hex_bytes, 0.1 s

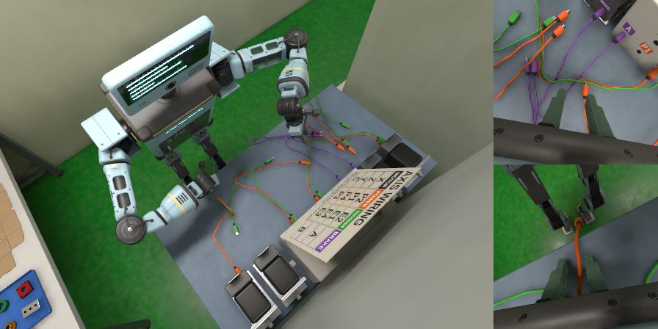R -263 1177 462, -15 94 31, 90 0 43, 26. L 186 1026 618, 41 91 -10, -25 0 -97, 31. Base. Camera 1198, -6 90 43, 100 7 0

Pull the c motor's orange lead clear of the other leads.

7FA803810802805809C2A800800800800800800B78800800800
